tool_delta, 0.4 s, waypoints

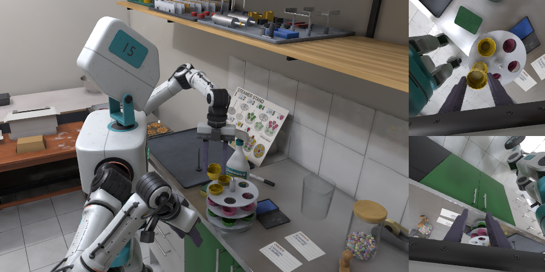R -26 666 751, 29 87 41, -81 0 59, 44. L 47 658 1091, -2 99 -13, 100 1 -9, 51. Base. Camera 878, 1 43 90, 100 -2 0

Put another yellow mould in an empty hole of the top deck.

R500500500500500500500 L448563515499499500494
